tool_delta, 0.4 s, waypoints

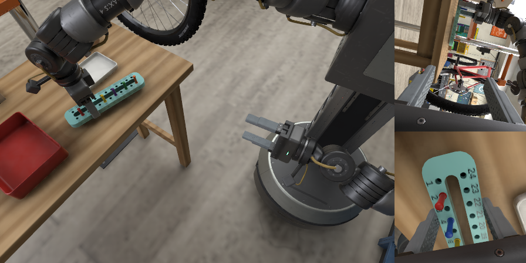R -335 578 433, 1 100 0, -63 0 78, 59. L 109 546 329, -88 1 48, -1 -100 0, 70. Camera 612, -3 86 51, 100 4 0

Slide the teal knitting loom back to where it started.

R500500506500500500486 L500500499500500500500
